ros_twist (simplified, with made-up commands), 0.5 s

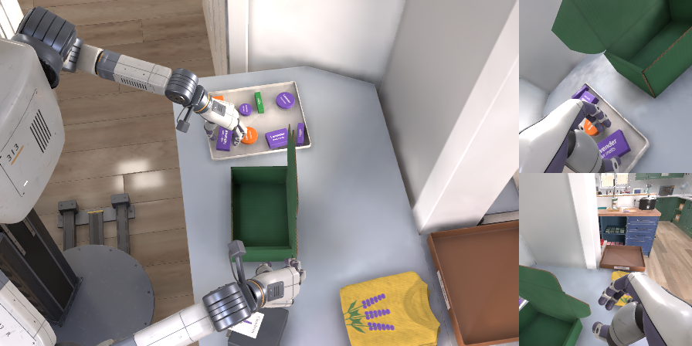R 636 -17 1140, -19 59 -79, 95 30 -1, 26, tips 15 26 124, 23 67 125, 6 67 125, -10 40 66, -22 39 60. L 380 393 899, 0 0 -100, -99 -16 0, 46, tips 15 -16 124, 24 -77 125, 6 -78 125, -10 -40 66, -21 -39 60. Base. Camera 717 -521 2443, -12 47 -87, 96 28 2

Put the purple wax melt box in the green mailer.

right_twist: {linear: {x: 0.000, y: 0.000, z: 0.000}, angular: {x: 0.00, y: 0.00, z: 0.00}}
right_gripper: {position: 0.025}
right_thumb: {thumb_x: 0.000, thumb_y: 0.000, thumb_z: 0.000}
right_index: {index_x: 0.000, index_y: 0.000, index_z: 0.000}
right_middle: {middle_x: 0.000, middle_y: 0.000, middle_z: 0.000}
right_ring: {ring_x: 0.000, ring_y: 0.000, ring_z: 0.000}
right_little: {little_x: 0.000, little_y: 0.000, little_z: 0.000}
left_twist: {linear: {x: 0.000, y: -0.001, z: -0.028}, angular: {x: 0.00, y: 0.00, z: 0.00}}
left_gripper: {position: 0.031}
left_thumb: {thumb_x: 0.000, thumb_y: -0.006, thumb_z: 0.000}
left_index: {index_x: 0.000, index_y: 0.011, index_z: 0.000}
left_middle: {middle_x: 0.001, middle_y: 0.011, middle_z: 0.000}
left_ring: {ring_x: 0.000, ring_y: 0.000, ring_z: 0.000}
left_little: {little_x: 0.000, little_y: 0.000, little_z: 0.000}
cmd_vel: {linear: {x: 0.000, y: 0.000}, angular: {z: 0.000}}
